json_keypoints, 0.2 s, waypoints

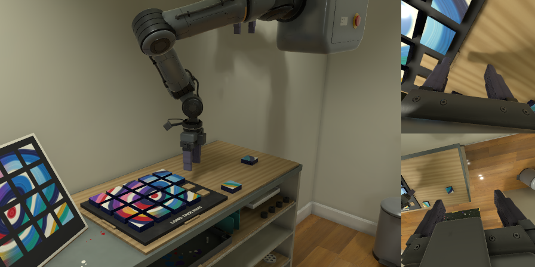R 407 -157 508, 0 0 -100, 0 -100 0, 94. L 283 301 75, 0 0 -100, 33 -94 0, 64. Base. Camera -545 1195 577, 63 -71 -31, -75 -66 1
{"right": {"points": [406.8, -156.7, 628.2, 406.8, -99.8, 508.2, 406.7, -213.8, 508.3]}, "left": {"points": [282.4, 301.3, 195.4, 296.6, 261.4, 75.5, 269.0, 340.9, 75.3]}, "base": [0.0, 0.0, 0.000]}

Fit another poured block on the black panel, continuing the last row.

{"right": {"points": [406.8, -156.9, 628.3, 406.8, -100.0, 508.2, 406.7, -214.0, 508.3]}, "left": {"points": [271.2, 238.3, 196.6, 296.8, 204.5, 76.8, 246.7, 272.1, 76.5]}, "base": [0.0, 0.1, 0.000]}
